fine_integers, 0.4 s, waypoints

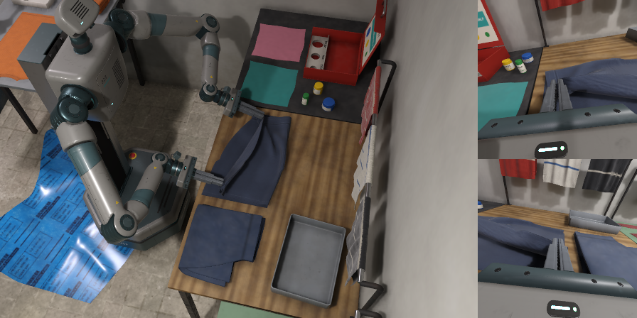R 593 -199 879, 97 1 -25, 1 -100 0, 2. L 685 190 863, 92 0 -38, 0 -100 0, 6. Base. Camera 902 -1049 2436, -14 53 -84, 97 22 -2
59291,-19887,87882,-24756,-61,-19259,245,68469,18964,86328,-26075,-2,-17463,623,0,0,0

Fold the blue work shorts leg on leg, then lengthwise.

57248,-19891,85508,-25061,-103,-18917,0,67567,19060,85098,-26619,-20,-16649,681,-9,0,-1
